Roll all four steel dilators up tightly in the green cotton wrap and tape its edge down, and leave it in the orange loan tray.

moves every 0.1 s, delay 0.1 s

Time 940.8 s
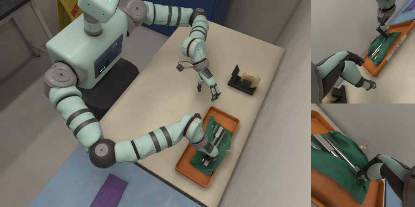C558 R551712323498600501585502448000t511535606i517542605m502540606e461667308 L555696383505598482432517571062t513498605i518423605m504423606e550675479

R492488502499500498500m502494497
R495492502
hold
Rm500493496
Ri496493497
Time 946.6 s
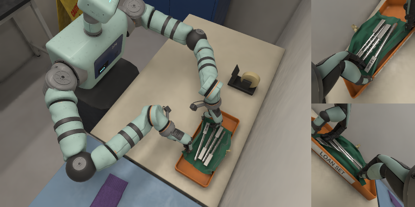C558 R533710329529594482580466451000t510540604i516539604m501542607e445671300 L556712360476595519425469558030t513482605i518439605m504439605e545671440

L490495508
L490493508
L491491507
L492490506
L492491506
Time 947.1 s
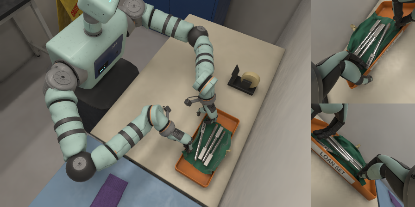C558 R533710329529594482580466451000t510540604i516539604m501542607e445671300 L551709363476595519425469558030t513482605i518440605m504439605e546670443

L492493506
L494495504i500499500
hold
hold
hold
R499499501501497500500 L503497502496497498500t500494500i500505500m500505500
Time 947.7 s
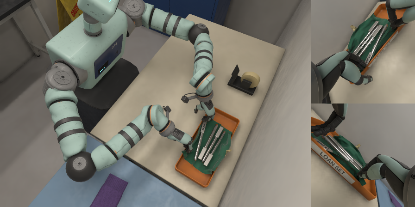C558 R533710329529594482580466451000t510540604i516539604m501542607e445671300 L549707364476595519425469558030t513482605i518439605m504439605e547669444

R499498501503494500500 L507495503493495495500
R499498500504494500500 L509495503491494494500t500494500m500505500
R499498500504494499500 L510495502490493494500t500495500i500505500m500505500
R499498500504494499500 L511495502490493494500i500505500m500504500
R499498500504493500500 L512495502490494494500t500497499i500502500m500501500
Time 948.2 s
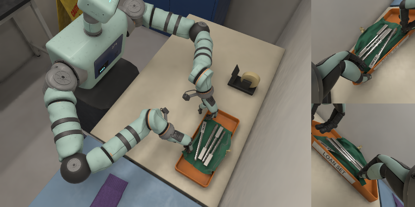C558 R533710329531595491585468457000t510540604i516539604m501542607e440670297 L554706365484599503417485553017t513475605i518445605m504446605e549671451

R499498500505493500500 L516496501490494494500t500493498i500504499m500502499
R499498499505494500500 L520499499491494494500t500499500i500501500m500501500
R499498499504494500500e493494497 L526503495495496496500
R499498500504494500500 L529507493498498498500
R500498500504494500500 L525512493
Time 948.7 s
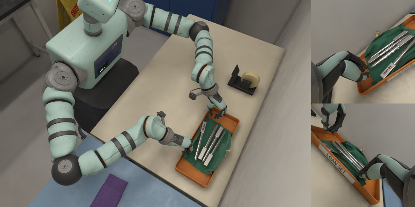C558 R533709329531595501589471465000t509540604i515539604m501542607e436667296 L564706363493599488411499546011t513471604i518448605m504448605e549674454

R500498500504494500500 L518516495t500501500
R499498500505493500500 L509518498
R499498500505493499500 L501518499
R499498500504494499500 L497512497
R499499500504494500500 L495505495
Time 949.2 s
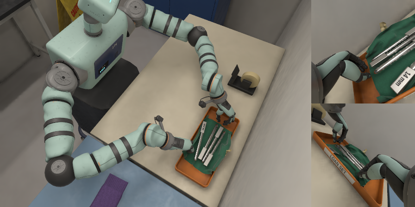C558 R533709329530594514593474475000t509540604i515539604m501542607e432665295 L572716360494599488411500546012t513473605i518448605m504448605e547679451

R499499500504494500500 L494501494
R499498500504494500500 L494499493
R500498500504494500500 L494498493
R500498500504495500500 L494498494
R500498500502497500500 L496498496
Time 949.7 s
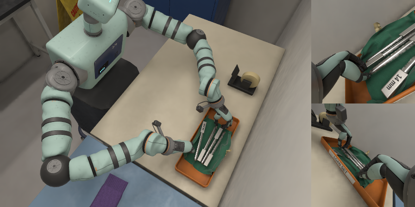C558 R533709329528593524595476483000t509540604i515539604m501542607e431663294 L570717357494599488411500546012t513473605i518448605m504448605e546679448

R499498501
hold
hold
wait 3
R500498502
hold
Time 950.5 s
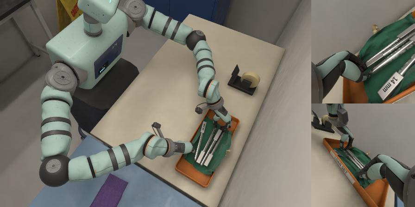C558 R533709329527593526596476485000t509540604i515539604m501542607e430663294 L569717355494599488411500546012t513473605i518448605m504448605e546679447

hold
R499499502
hold
L500494502
L501486504
L499479501500501501500
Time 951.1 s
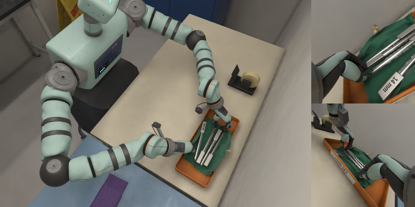C558 R533709329527593526596476485000t509540604i515539604m501542607e431663294 L570716355494599487411500546012t513473605i518448605m504448605e546679447

L495476494500502501500
L491480485499504500500
L487490477498506501500
L485496474498507501500
L486498476499506501500
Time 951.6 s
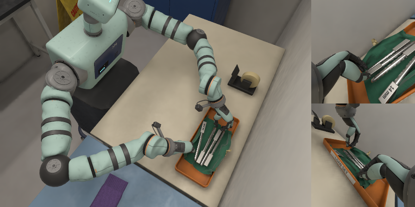C558 R533709329527593526596476485000t509540604i515539604m501542607e431663294 L566707348491599487415500552012t513473605i518448605m504448605e544675439

L489498483499504500500
L494498493
hold
hold
hold
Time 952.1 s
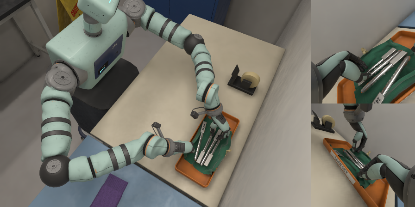C558 R533709329527593526596476485000t509540604i515539604m501542607e431663294 L562707341491599486417500556012t513473605i518448605m504448605e542674435

hold
L498498501498500498500t500503500i500497500m500497500
L497498500497500496500t500508500i500492500m500492500
L497498500497500495500t500514500i500486500m500486500
L497498500497500495500t500516500i500484500m500484500
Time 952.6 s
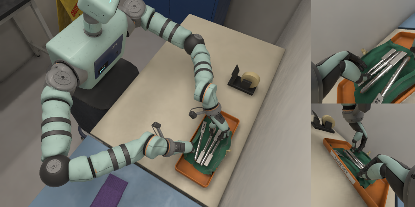C558 R533709329527593526596476485000t509540604i515539604m501542607e430663294 L562707341495598483417505556021t513477605i518444605m504444605e542675436

L497499500497500495500
L497499499497500494500
L496498499497500494500
L496498500497500495500t500502500
L497499500497500495500t500501500
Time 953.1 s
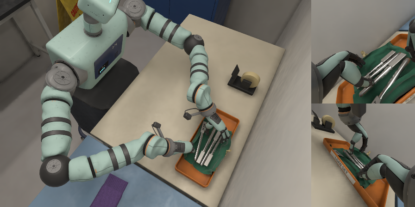C558 R533709329527593526596476485000t509540604i515539604m501542607e431663294 L560707339505597478419517556049t513491605i518430605m504430605e542677437

L497500500497500495500
L497502500497500496500
L497505500498500496500
L498508500
L499511501
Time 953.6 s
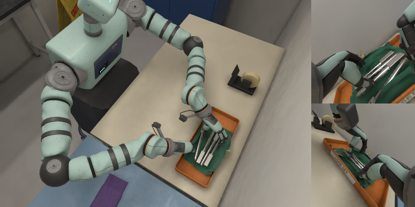C558 R533709329527593526596476485000t509540604i515539604m501542607e431663294 L559709338513596474420525555050t513492605i518430605m504430605e542680438

L499512502
L500511502
L501507500e499501499
L503503499e499498498
L504500499
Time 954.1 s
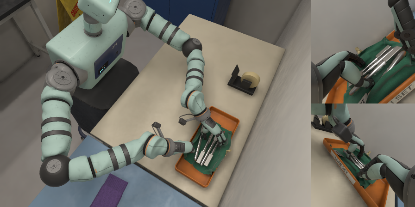C558 R533709329527593526596476485000t509540604i515539604m501542607e431663294 L560715338513596474420525555050t513492605i518430605m504430605e541683438

L504499499
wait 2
L500499501
hold
L500498501i500503500m500503500
L498492503t500498500i500501500m500501500
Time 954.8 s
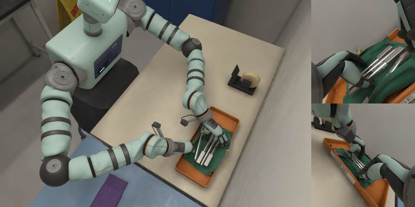C558 R533709329527593526596476485000t509540604i515539604m501542607e431663294 L561715337513596474420525555050t513493605i518430605m504430605e541682437

L497484505t500493500i500504500m500502500
L497475506t500492500i500504500m500502500
L497471507501500501500t500493500i500505500
L496479511505500505500t500501500i500501500m500501500
L494488514507500508500t500501500m500502500
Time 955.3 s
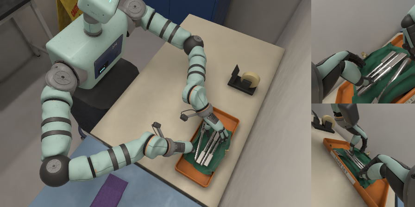C558 R533709329527593526596476485000t509540604i515539604m501542607e431663294 L560706339512596475420525555040t513486605i518435605m504432605e542678438

L493495516509500508500
L493498516509500508500e503490501
L493498516509499509500
L493498516509499509500
L493499516510500509500
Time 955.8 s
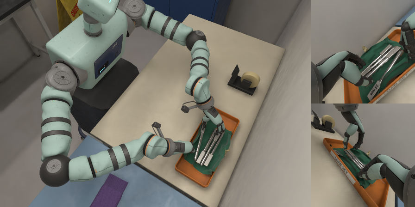C558 R533709329527593526596476485000t509540604i515539604m501542607e431663294 L556704348497599490418503556040t513487605i518434605m504434605e544673439

L493499516510500509500
L493499515509500509500
L493500515509500509500
L492503515507499507500
L491507513505499505500
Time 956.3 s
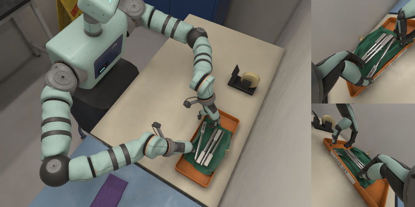C558 R533709329527593526596476485000t509540604i515539604m501542607e431663294 L551705357478597508419477554040t513487605i518434605m504434605e545670441

L491510510503500503500
L493511507
L496506504
L498501501
hold
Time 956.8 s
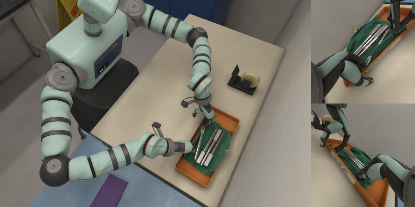C558 R533709329527593526596476485000t509540604i515539604m501542607e431663294 L548709360475596512420473553040t513487605i518434605m504434605e546672442

hold
L499502502
L499505502501500500500
L502504500
L504501498
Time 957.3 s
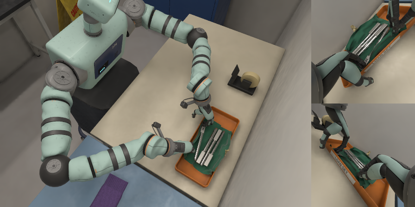C558 R533709329527593526596476485000t509540604i515539604m501542607e431663294 L548711360475596513420472553039t513487605i518435605m504435605e545673442

L505500498
L505500498
L505500498m500498500
L505499498i500497501
L503494498
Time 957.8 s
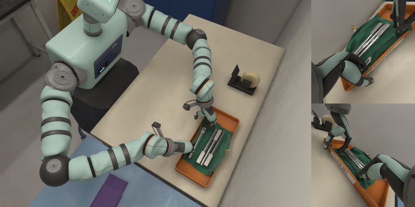C558 R533709329527593526596476485000t509540604i515539604m501542607e431663294 L551711359475596513420472553038t513487605i518436605m504435605e545673440

L501489498i500496500m500498501
L500484495498500498500i500499500m500500501
L499484492496501495500i500501499m500501500
L498489489495501493500i500501500
L498495486493501493500
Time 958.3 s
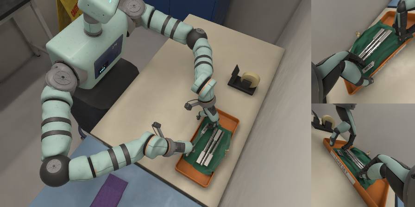C558 R533709329527593526596476485000t509540604i515539604m501542607e430663294 L552706355480597510419478555040t513487605i518434605m504434605e544670437

L498499485493502492500
L498500486493502491500
L499500487493502492500
L499499489494502494500
L499499494496501496500
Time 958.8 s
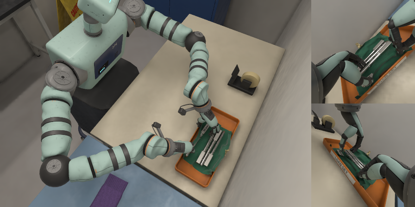C558 R533709329527593526596476485000t509540604i515539604m501542607e431663294 L552706347493600499419495558040t513487605i518434606m504434605e543672435

L499499499
hold
hold
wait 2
L500498503
hold
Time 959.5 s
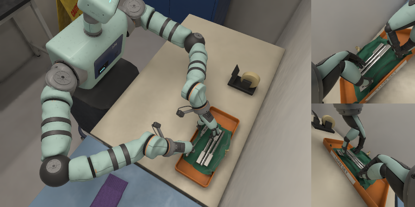C558 R533709329527593526596476485000t509540604i515539604m501542607e431663294 L552706345497600496419500559040t513487605i518434606m504434605e542673435

hold
hold
R498496501 L498499505503500503500
R497495501 L497499509505500505500
R496494502 L496498510505500506500
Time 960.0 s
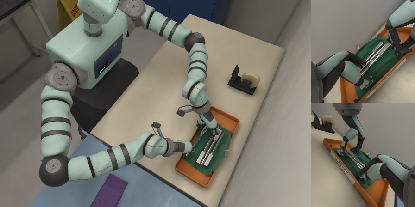C558 R533709329527593526596476485000t509540604i515539604m501542607e430662294 L551706346494600499419496559040t513487605i518434606m504434605e542672435

R496494502 L496498510506500507500
R496494502 L496499511506500507500
R496495502 L496499511506500507500
L497499510506500507500
L497501510505500506500
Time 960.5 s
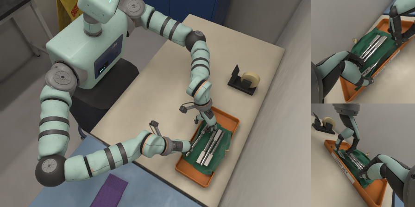C558 R531707329527593526596476485000t509540604i515539604m501542607e428661294 L549707352480597510421477557040t513487605i518434606m504434605e543670435

R500498501 L497505508503500504500
L498508505502500502500
L498505503
hold
hold
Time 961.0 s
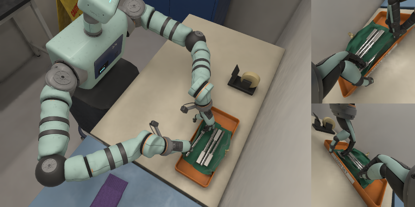C558 R531707329527593526596476485000t509540604i515539604m501542607e428661294 L548710354476596514422472557040t513487605i518434606m504434605e543671436

hold
L500502501
L500505500
L500504500
L501501500500499500500
L501500500500498500500
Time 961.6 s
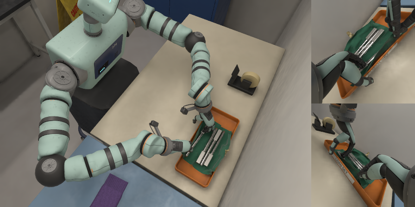C558 R531707329527593526596476485000t509540604i515539604m501542607e428661294 L548711354476596514422472557039t513487605i518435605m504434605e543672436

L501499500500498500500
L501499500500498500500
L501499500
L501499500500498500500i500497500m500499501
L501499500
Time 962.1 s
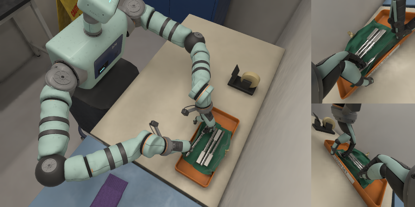C558 R531707329527593526596476485000t509540604i515539604m501542607e428661294 L549711353475596513421472554039t513487605i518436605m504435605e542672435

L501499500500498500500
L501500500i501497500m500498500
L501500500500498500500
L501499500m500497500
L501499500500498500500
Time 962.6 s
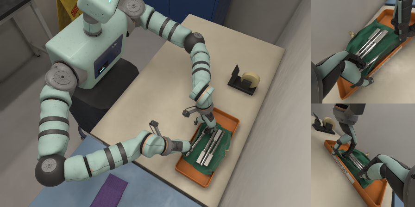C558 R531707329527593526596476485000t509540604i515539604m501542607e428661294 L549711352475596512419472551039t513487605i518435605m504435605e542672434

L501499500i500497501
L501499500500498500500
L501499500i500497500
L501498501500499500500
L501496501499499500500i500496500m500499501
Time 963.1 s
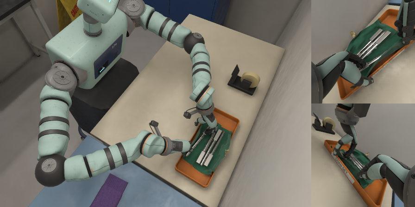C558 R531707329527593526596476485000t509540604i515539604m501542607e428661294 L550711351475596511417472549040t513487605i518435606m504434605e541671433

L501489500499501500500
L500483499499503499500i500501500m500501500
L499485497497504496500i500503500
L498491495495504494500
L499496494494505494500
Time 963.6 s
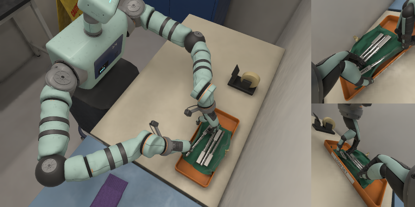C558 R531706329527593526596476485000t509540604i515539604m501542607e428661294 L551706350479597509418477553041t513487605i518433605m504434605e542669433

L500499494494505493500
L499500494494505493500
L499501494494504493500
L500501494494504493500
L500500495495504494500
